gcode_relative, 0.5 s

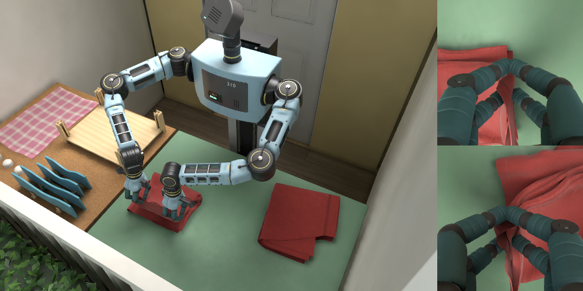R 525 -172 112, 14 0 -99, -99 -2 -14, 0, tips 19 -8 128, 19 2 126, -19 9 129, -19 -9 129. L 518 1 109, 13 0 -99, 99 2 13, 0, tips 19 4 131, 19 -5 132, -19 -9 131, -19 8 132. Base. Camera 1015 568 1282, -55 -38 -74, -51 86 -6

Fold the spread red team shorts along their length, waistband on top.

T1 G91 G1 X33.1 Y1.7 Z-35.0 A0.1 B-1.0 C0.0 S0.0
T2 G91 G1 X32.9 Y1.7 Z-34.9 A-0.2 B-0.9 C0.2 S0.0
